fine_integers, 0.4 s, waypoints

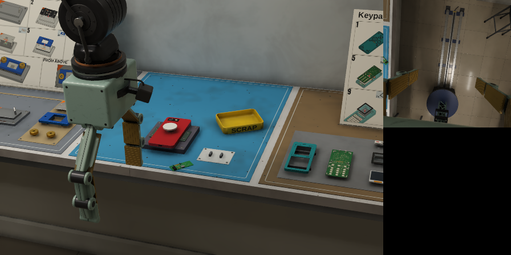R 676 21 149, 0 0 -100, 0 -100 0, 176. Camera 1147 -842 796, -30 83 -47, 95 32 -4
67605,2136,14861,-31415,-1,-1,17598

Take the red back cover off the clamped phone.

67277,3702,14863,-31415,-1,-1,13592
